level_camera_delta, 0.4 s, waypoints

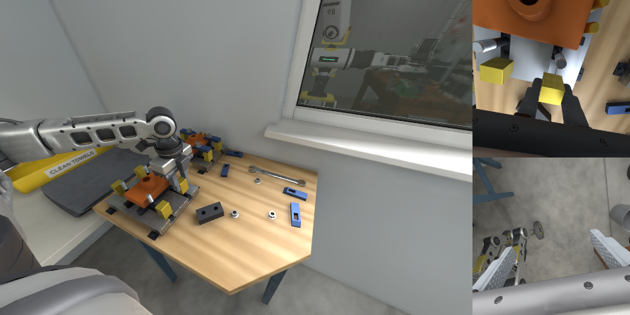R 477 251 -60, 0 100 0, 87 0 -50, 110. L -176 371 345, 0 100 0, 42 0 91, 29. Base. Camera 457, 0 61 79, 100 0 0

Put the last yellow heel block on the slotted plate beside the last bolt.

R500500500 L500504500500501501471 B500500500
